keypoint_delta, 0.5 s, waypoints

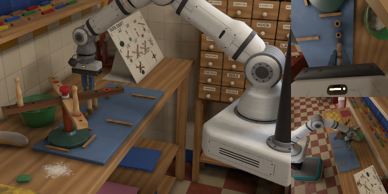R -230 619 1431, 0 100 0, -93 0 36, 16. Base. Camera 1539, 0 41 91, 100 1 0

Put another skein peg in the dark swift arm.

R511426486485501505515501493 B500500500
